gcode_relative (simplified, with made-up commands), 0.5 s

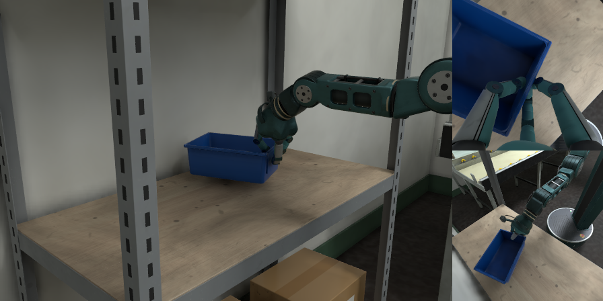R 575 439 85, 49 -4 -87, -42 -89 -20, 0, tips 0 -11 153, 5 3 151, -6 4 152. Camera -471 597 389, 96 -4 -27, -4 -100 0

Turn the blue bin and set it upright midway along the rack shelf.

G91 G1 X0.1 Y-0.3 Z4.8 A0.0 B0.0 C0.0 S24.5
